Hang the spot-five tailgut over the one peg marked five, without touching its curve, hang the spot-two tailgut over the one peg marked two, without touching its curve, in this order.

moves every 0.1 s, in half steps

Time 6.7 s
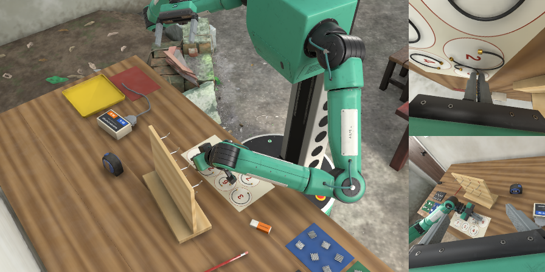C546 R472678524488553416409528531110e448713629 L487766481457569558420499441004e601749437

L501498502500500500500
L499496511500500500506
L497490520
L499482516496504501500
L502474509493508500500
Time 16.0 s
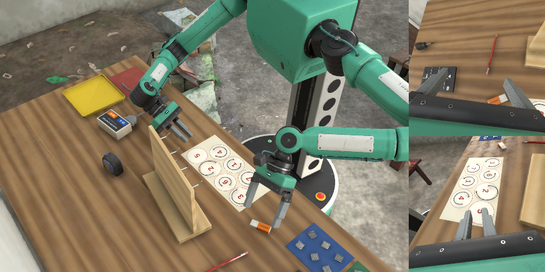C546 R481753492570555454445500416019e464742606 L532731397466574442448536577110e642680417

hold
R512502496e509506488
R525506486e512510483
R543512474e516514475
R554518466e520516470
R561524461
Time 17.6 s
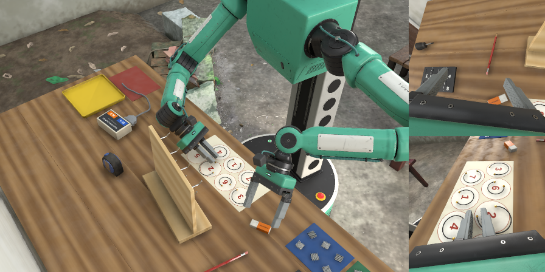C546 R503764477569556454445500417016e474748594 L532731397466574442448536577110e641680417

R506506501500500500497
R507508500
R506508501
R504508502
R503506500
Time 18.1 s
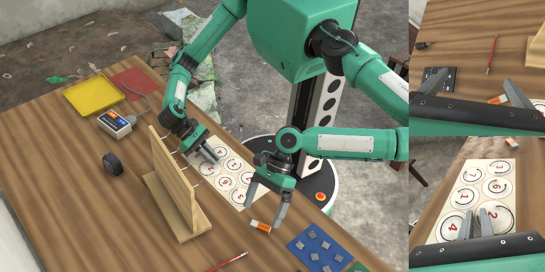C546 R504766476569556454445500417013e475749594 L532731397466574442448536577110e641680417

R503504500
R501498502
hold
hold
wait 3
R501498502500500500497
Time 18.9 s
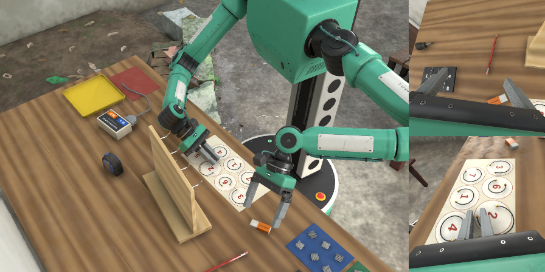C546 R504766476569556454445500417013e475749593 L532731397466574442448536577110e641680417

hold
R500498503498500501497
hold
R501498504500500500497
hold
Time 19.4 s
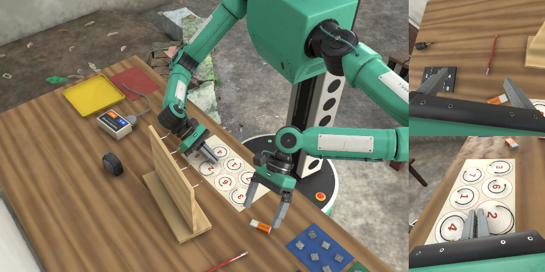C546 R504766476569556454445500417004e475749594 L532731397466574442448536577110e641680417

R501498502
hold
R501494502498500501500
R500486503498498507500
R498478501497498515500
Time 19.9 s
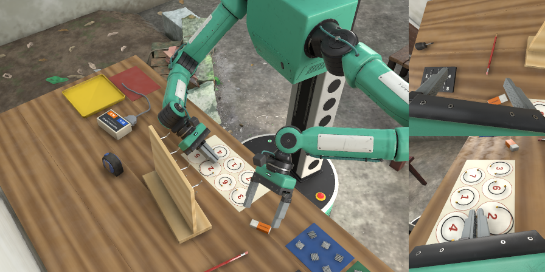C546 R504765476567558454445497416004e474749594 L532731397466574442448536577110e641680417

R498468497495498526500
R497460492494496535500
R497458490492494539500
R499460488492496536500
R498466491495496529500
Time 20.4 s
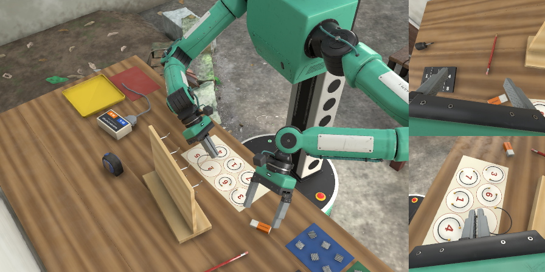C546 R503755473549573452452476415004e467740590 L532731397466574442448536577110e641680417

R498474494496498521500
R500486497
R500496500500500503500
R501498502
hold
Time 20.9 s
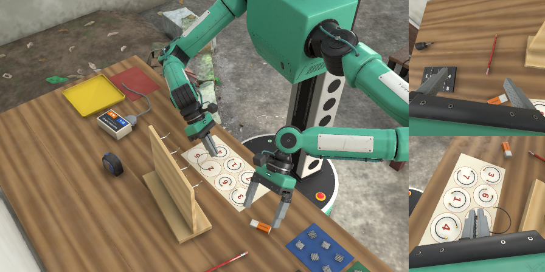C546 R503753472544576452455473415004e465737588 L532731397466574442448536577110e641680417

hold
R498488497497500510500
R495478486493498520500
R490462475490498533500
R488454464487498543500
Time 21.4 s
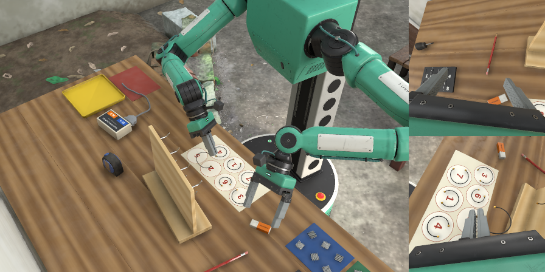C546 R502748468531580448461461417004e464732585 L532731397466574442448536577110e641680417

R485448458487498548500
R486448455486498551500e494450449
R489450453485498549500
R491454449485498549500
R488456446483498551500
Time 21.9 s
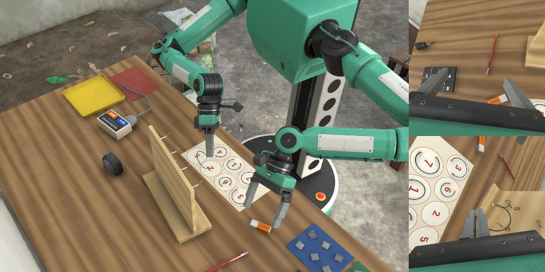C546 R499737457500579439483440422004e462719572 L532731397466574442448536577110e641680417

R487458444485498549500
R483466452487498543500
R479476463490500536500
R477486477491500525500
R483492488495500516500
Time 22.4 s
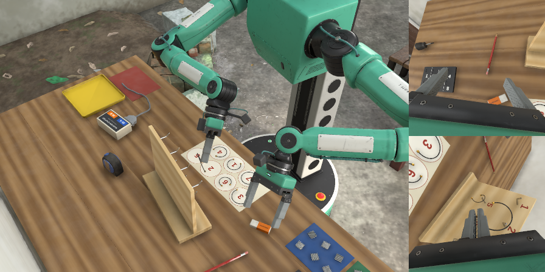C546 R494730444473567431508430429004e463709563 L532731397466574442448536577110e641680417

R490494497
R498496501
hold
hold
hold
R494498499
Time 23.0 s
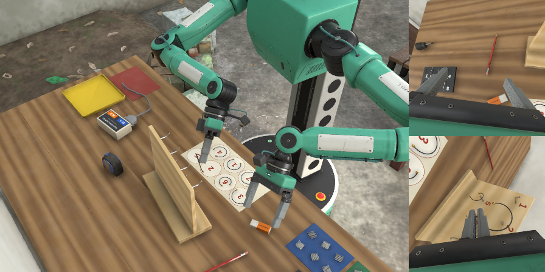C546 R493729444472566431510430429004e463708562 L532731397466574442448536577110e641680417

R488496497
R481496495
R477498493
R477500490
R477502490
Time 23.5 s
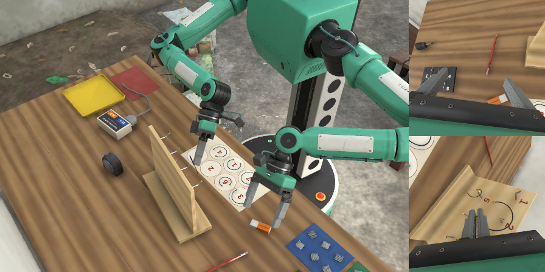C546 R488729442472567431510430429004e463707563 L532731397466574442448536577110e641680417

R481508492498498501500
R484514495
R489518499
R494518499
R498516501
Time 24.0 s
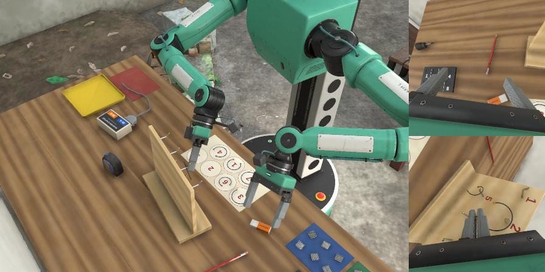C546 R484733440472566430510430429004e463709563 L532731397466574442448536577110e641680417

R501510502
hold
hold
hold
R501498502500500500510
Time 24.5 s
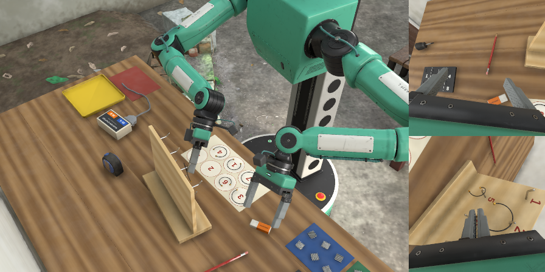C546 R484735440472566430510430429004e463710563 L532731397466574442448536577110e641680417

R501498502500500500509
hold
hold
R505496506
R519496511e506510498
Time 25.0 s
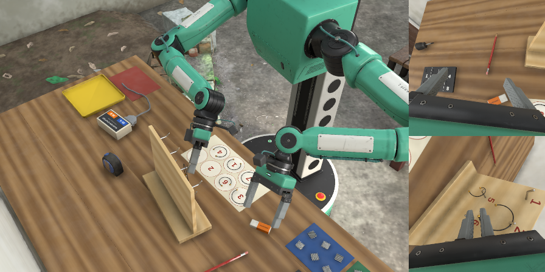C546 R484735440472566430510430429013e463710563 L532731397466574442448536577110e641680417

R536496518
R559490530
R571484543500500500540
R570476557500500500540
R559470563500500500540
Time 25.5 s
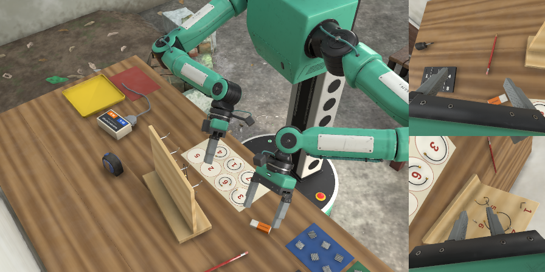C546 R497733447472566430511430429036e464711564 L532731397466574442448536577110e641680417

R543466563500502500540
R531468557500502500540
R520476543500500500523e493502510
R512482529
R505490516
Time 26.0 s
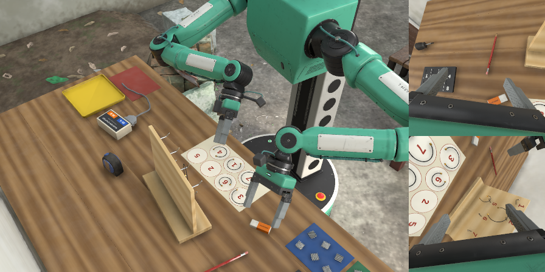C546 R506725461472566430510430430109e461711567 L532731397466574442448536577110e641680417

hold
hold
hold
hold
hold
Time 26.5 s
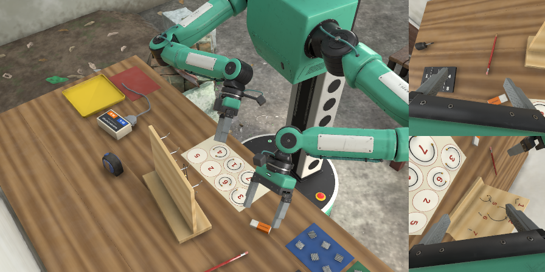C546 R506725461472566430510430429109e461711567 L532731397466574442448536577110e641680417

hold
hold
hold
